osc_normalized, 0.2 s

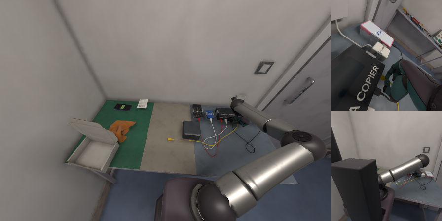R 576 -336 37, 3 8 -100, -2 -100 -8, 0, tips 16 40 107, 19 52 110, 7 45 63, -10 43 56, -22 42 51. Base. Camera 18 159 729, 68 7 -73, 10 -100 0

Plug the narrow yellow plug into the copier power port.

[-0.027, -0.002, -0.001, 0.000, 0.000, 0.000, 1.00, -0.008, -0.021, 0.023, -0.010, 0.023, 0.026, 0.000, 0.000, 0.006, 0.000, 0.000, 0.000, 0.000, 0.000, 0.000, 0.000, 0.000, 0.000]
